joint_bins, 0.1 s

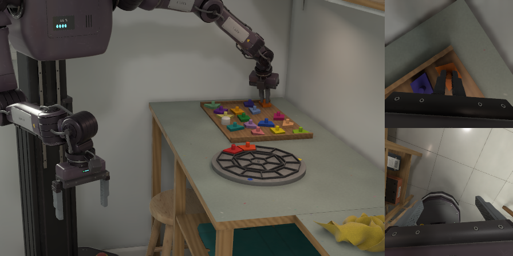R joints 7 -4 -1 92 -23 -100 24, 480 -168 810, 0 0 -100, 0 -100 0, 110. L joints 37 80 -143 31 5 35 40, 55 882 816, -16 30 -94, 89 45 0, 11. Torso joints 777. Base. Camera 1632 -748 1465, -74 59 -33, 61 79 3

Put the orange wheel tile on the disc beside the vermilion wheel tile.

128 128 128 128 128 128 128 255 158 136 119 137 108 127 105 0 128 128 128 128
